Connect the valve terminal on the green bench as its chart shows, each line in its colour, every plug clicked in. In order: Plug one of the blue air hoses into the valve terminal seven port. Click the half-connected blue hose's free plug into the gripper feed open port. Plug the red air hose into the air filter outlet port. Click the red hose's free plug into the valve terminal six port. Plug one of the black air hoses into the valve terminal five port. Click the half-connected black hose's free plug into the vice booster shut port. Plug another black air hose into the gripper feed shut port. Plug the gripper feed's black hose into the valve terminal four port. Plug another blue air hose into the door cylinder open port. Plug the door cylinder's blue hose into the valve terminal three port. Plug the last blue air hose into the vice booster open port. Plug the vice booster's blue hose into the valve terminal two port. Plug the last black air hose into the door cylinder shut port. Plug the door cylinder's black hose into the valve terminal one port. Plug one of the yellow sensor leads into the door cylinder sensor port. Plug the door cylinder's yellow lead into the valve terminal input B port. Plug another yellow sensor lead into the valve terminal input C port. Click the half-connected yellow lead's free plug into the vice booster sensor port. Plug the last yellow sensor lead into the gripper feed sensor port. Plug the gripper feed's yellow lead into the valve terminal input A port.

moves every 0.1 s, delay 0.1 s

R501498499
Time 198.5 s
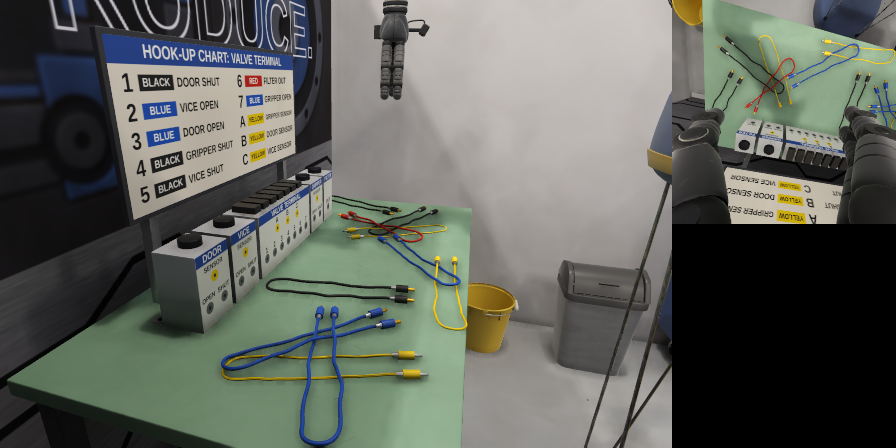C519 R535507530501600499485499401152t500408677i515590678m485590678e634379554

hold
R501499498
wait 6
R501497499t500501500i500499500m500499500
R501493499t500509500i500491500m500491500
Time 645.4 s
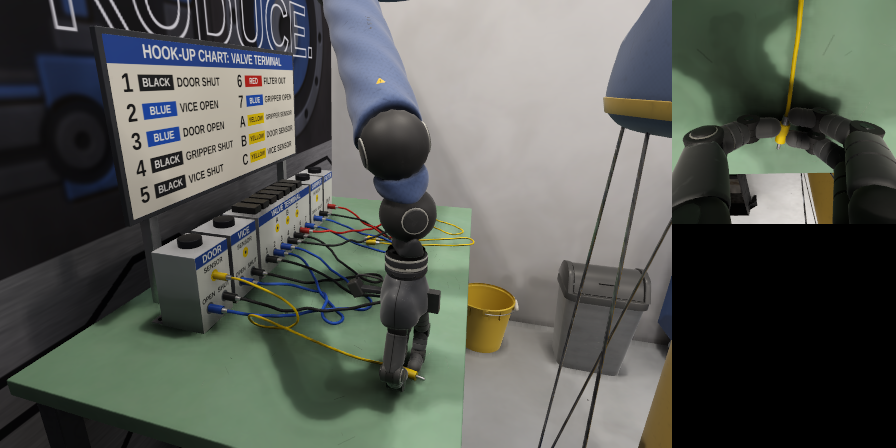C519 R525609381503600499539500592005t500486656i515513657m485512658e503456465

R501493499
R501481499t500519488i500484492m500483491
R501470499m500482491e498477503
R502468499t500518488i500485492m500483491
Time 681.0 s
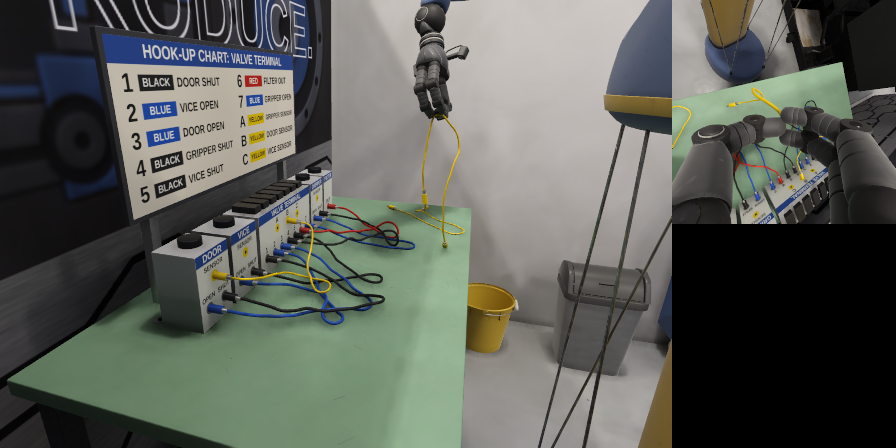C519 R558522497501582443441455433000t500491658i515505660m485505660e651425601

R489525462502507497500
R490526463502506497500
R491526463503506497500
R492527463504506498500
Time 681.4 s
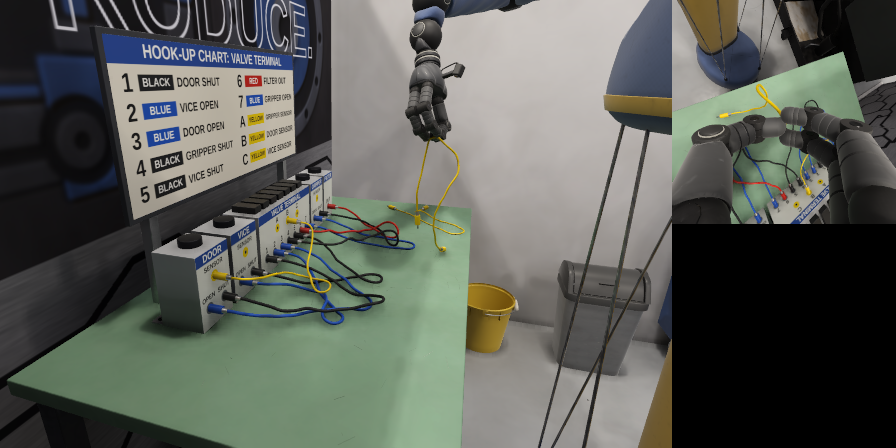C519 R554532484501583445433460438000t500491658i515505660m485505660e632435601

R493528463504505498500
R494527464504504498500e458529490
R494527464504505499500e457528486
R493528464505505499500e456530484
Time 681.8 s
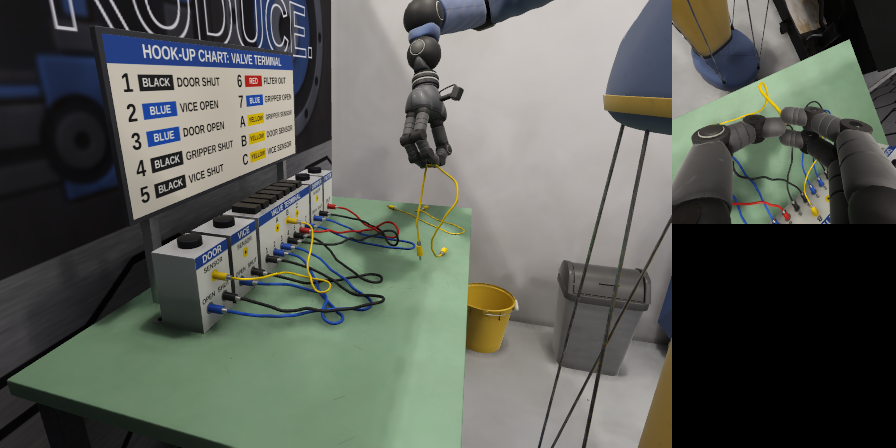C519 R549545467501587450426467441000t500491658i515505660m485505660e611449598

R494529465505504498500e455532480
R494529465506504498500
R496531466507505499500
R497531467508504500500
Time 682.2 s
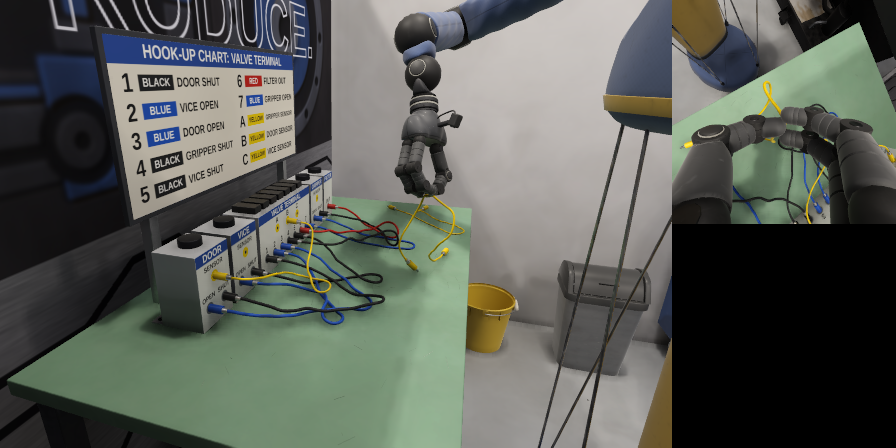C519 R546557455501590455422473443000t500491658i515505660m485505660e590464589

R497532467509504500500
R497532467510504500500
R497534467511504500500e450532454
R497534468511504500500
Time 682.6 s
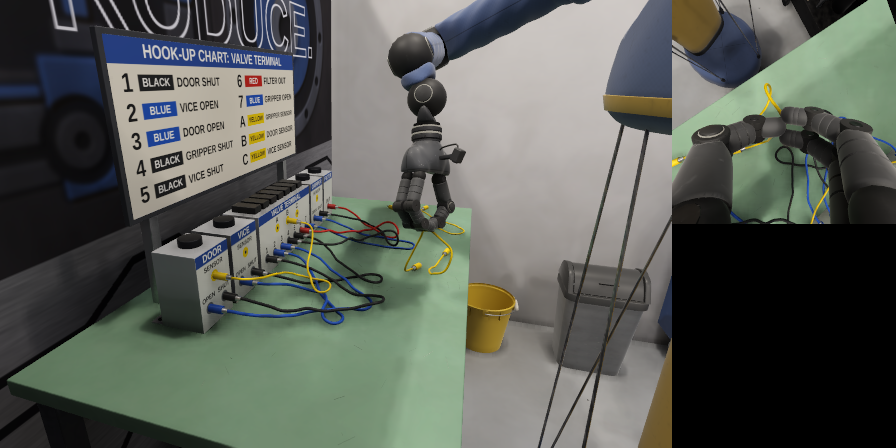C519 R544573440500595468418482445000t500491658i515505660m485505660e570479574

R497534469511504500500e451520448
R498534470511505499500e445504443
R497534472512505500500m500496498e442493440
R497534475512505500500e445489437
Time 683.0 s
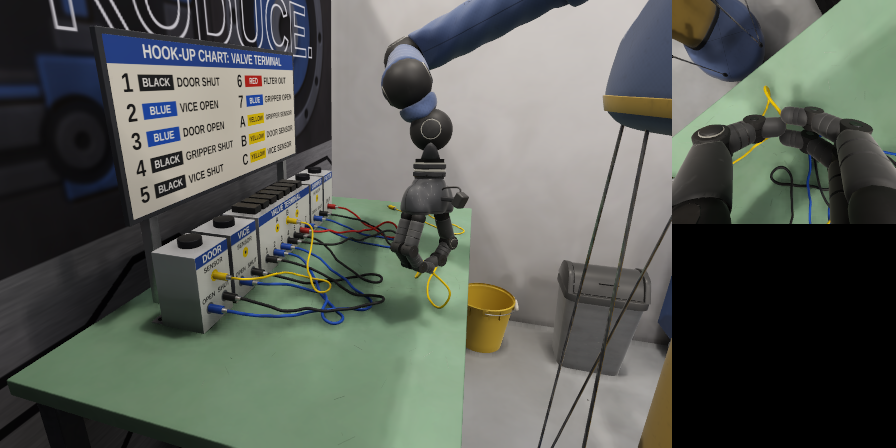C519 R542589428500599483414492449000t500491659i515505660m485505660e548488551

R498530480510504500500e454486443
R498525484508504500500e468493454
R499520489506503500500e483503467
R500516492504501500500
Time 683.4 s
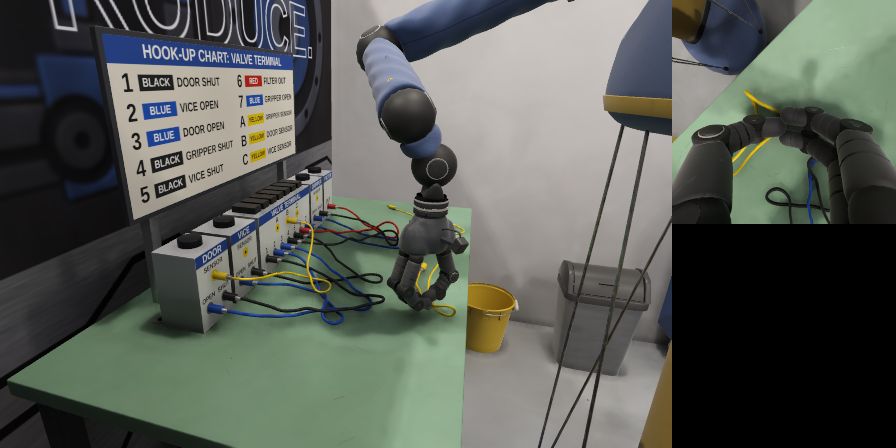C519 R540602420500600497411499454000t500491659i515505660m485505660e528484527

R500508495502500500500
hold
R501499498
hold
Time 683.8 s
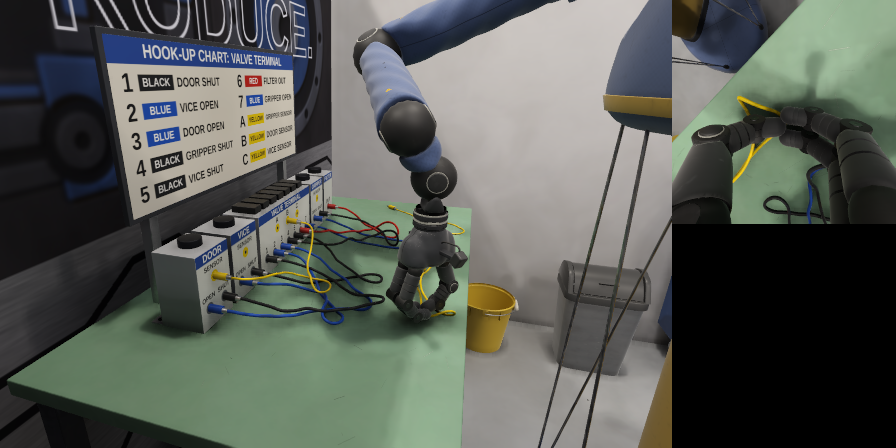C519 R540605419500600500411500454000t500491659i515505660m485505660e525486521

hold
hold
hold
hold
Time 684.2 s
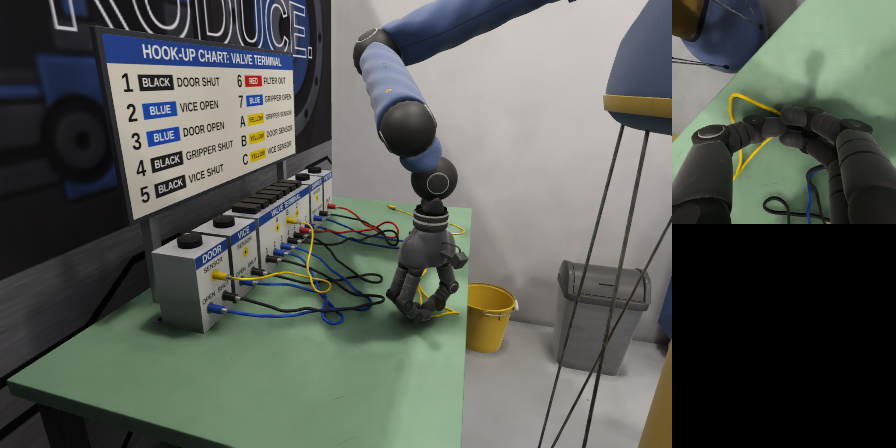C519 R540605419500600500411500454000t500491659i515505660m485505660e525486520

hold
hold
R495499497
R489500495
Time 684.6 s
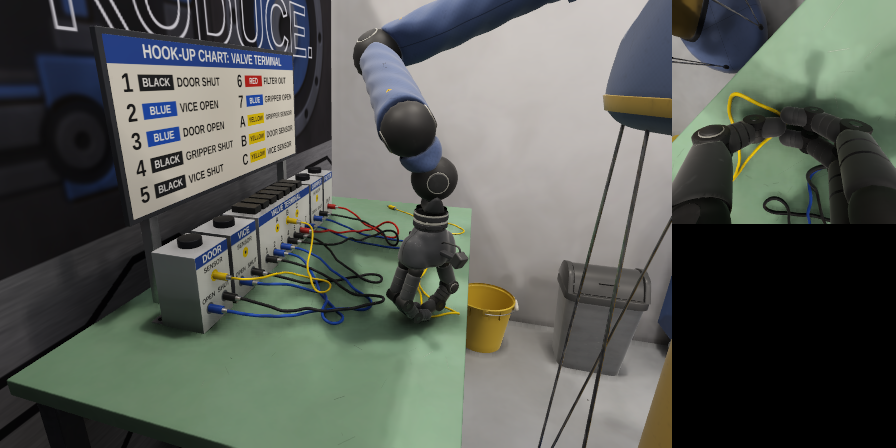C519 R540605419500600500411500454000t500491659i515505660m485505660e525486521

R486500494
R488500495
R493499496
hold
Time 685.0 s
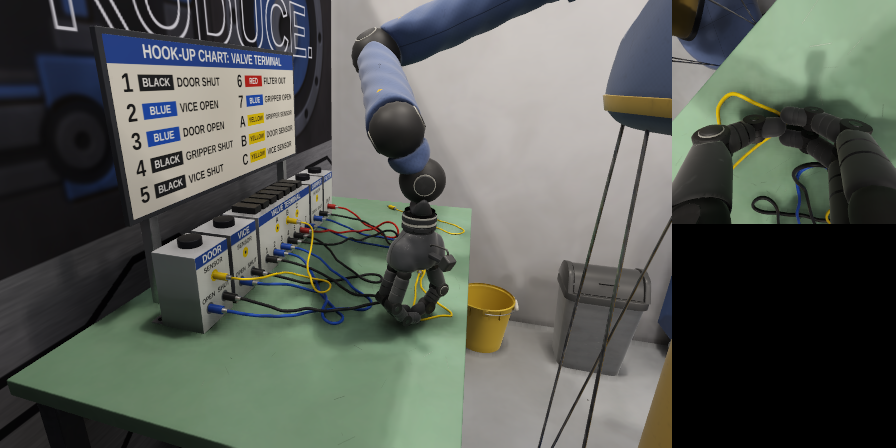C519 R534606417500600500411500454000t500491659i515505660m485505660e524486519

hold
hold
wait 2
R501500500
hold
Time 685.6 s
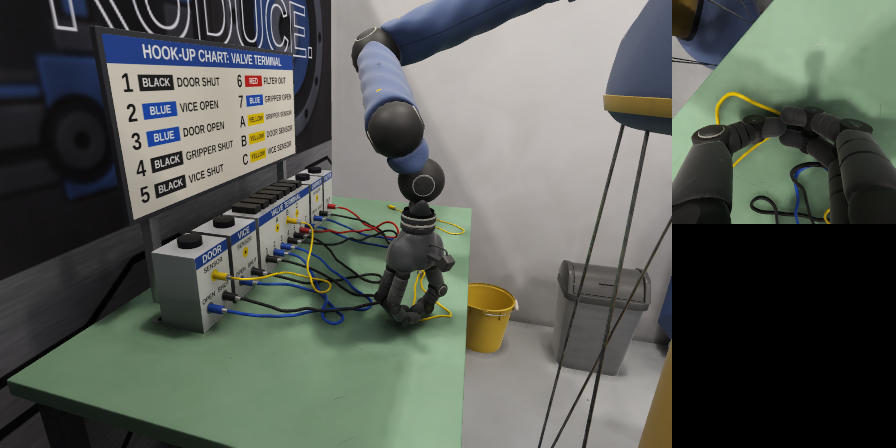C519 R534606417500600500411500454000t500491659i515505660m485505660e524486519

hold
hold
Rt500503498i500499499m500499499
Rt500492500i500511500m500510500
Rt500480501i500522501m500522501
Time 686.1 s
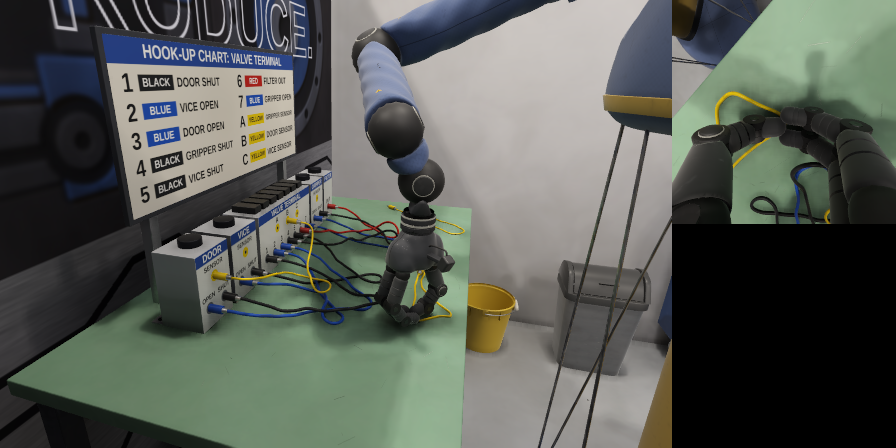C519 R534606417500600500411500454000t500491659i515505660m485505660e524486519

Rt500475501i500526501m500526501
Rt500482500i500519500m500520500
hold
hold
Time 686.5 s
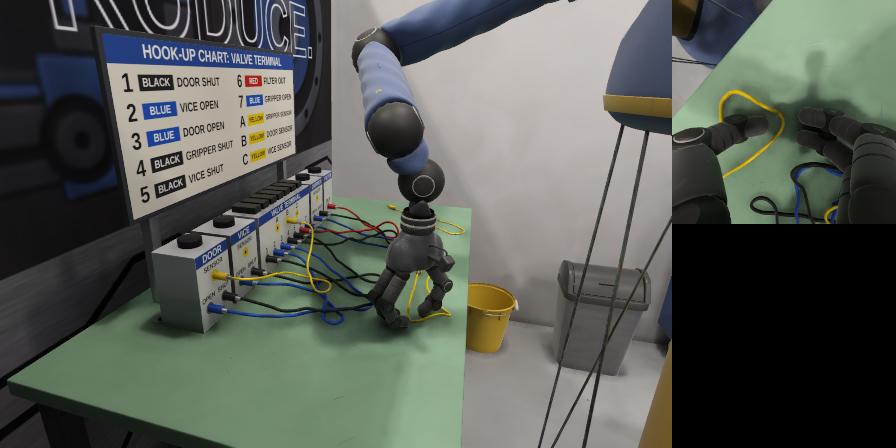C519 R534606417500600500411500454038t500468659i515529660m485529660e524486519

hold
hold
hold
R501487499500501500500t500506500i500495500m500495500e494486500
R502473501500503500500t500509500e487467499
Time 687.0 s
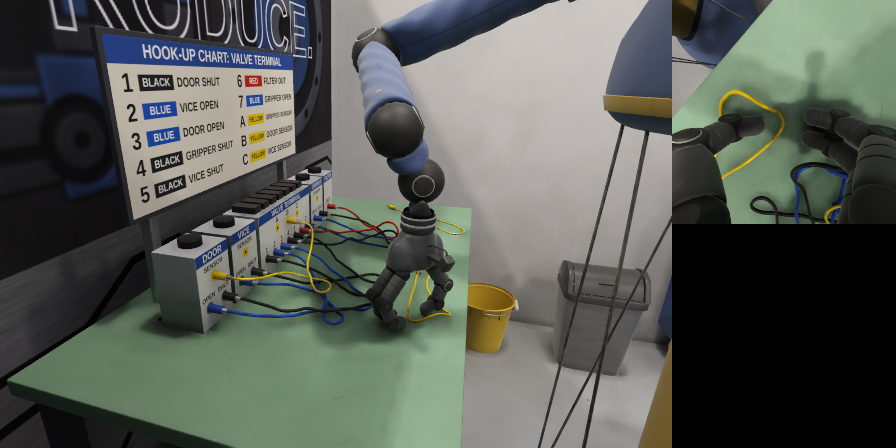C519 R534606417500600500411500454045t500466659i515533660m485533660e524486519

R506463513500507500500t500507500m500495500e493462514
R512461528500511500500i500495500m500495500e505467531
R521475548500516500500t500497500i500500501m500499500
R526489561500520499500t500503498i500496499m500496499
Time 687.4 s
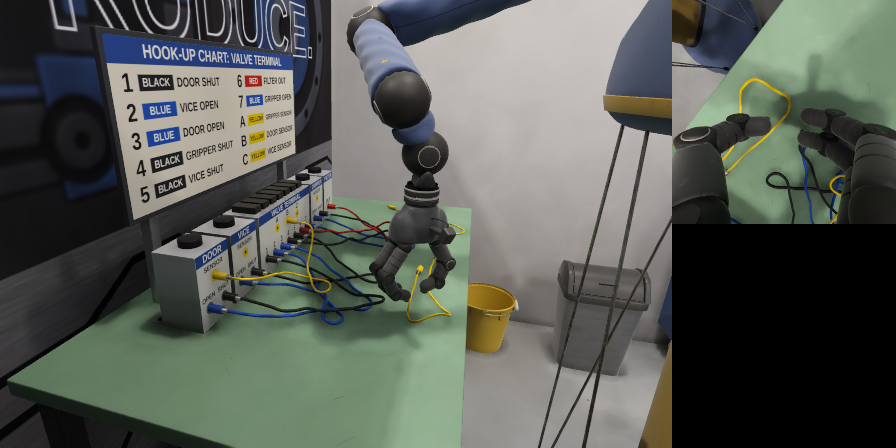C519 R535595421500600500408499461032t500473659i515528660m485528660e522473524

R527499562501521499500t500501500i500498500m500498500
R523500555501520499500t500505498i500495498m500495498e545502559
R519500545501517500500t500500501i500499501m500499501e542501550
R514499531501512500500t500504499i500496499m500496499e530497534
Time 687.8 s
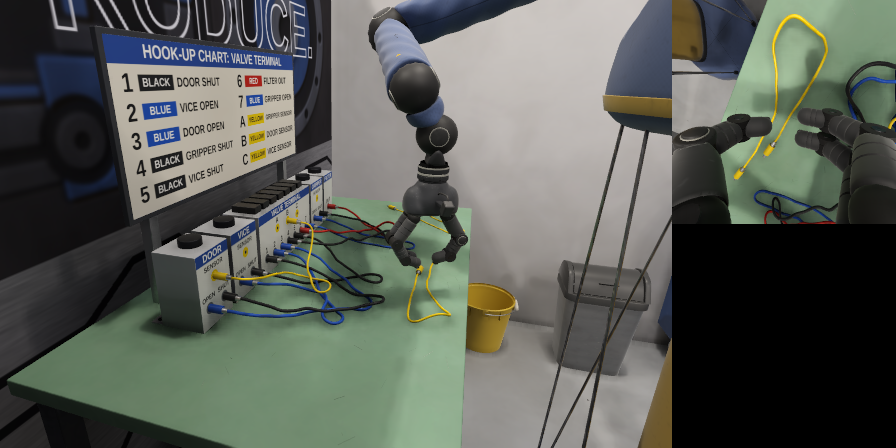C519 R547591448500600499400500491027t500475658i515524659m485524659e539471549

R509498519501507500500t500499501i500501501m500501501
R507499515500506500500
R507499516500506500500
R508499518500506500500
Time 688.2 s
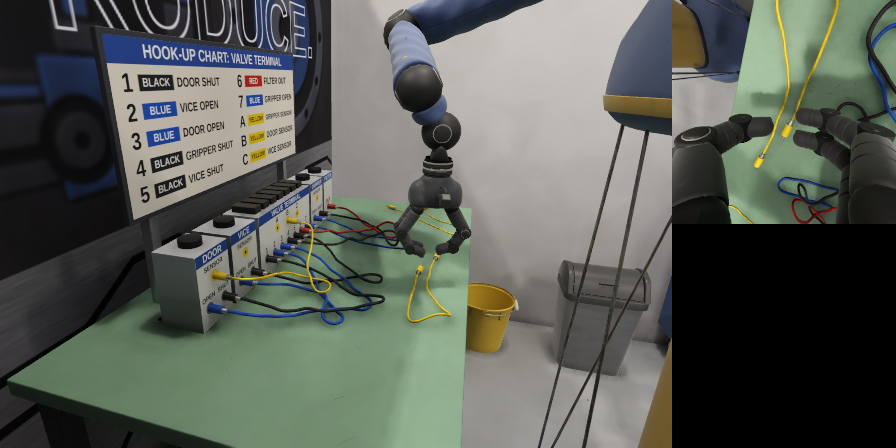C519 R551591458500600500400500505025t500476658i515523660m485523659e549470560

R508499517500505500500e525501521
R509499516500505500500e533513522
R512499526501508500500e546514531
R518499543501512500500
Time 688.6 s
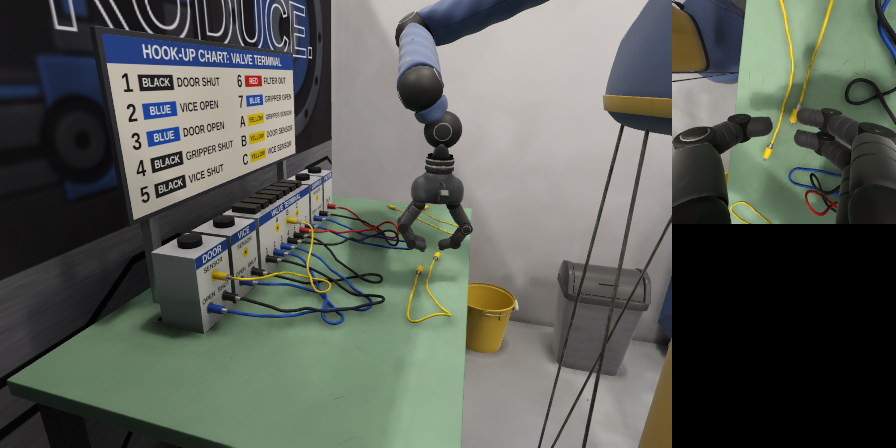C519 R553591465500600499401500512026t500475658i515524660m485524660e559472568

R521502551500513500500
R520508545500510500500
R515514531500506500500
R507517515
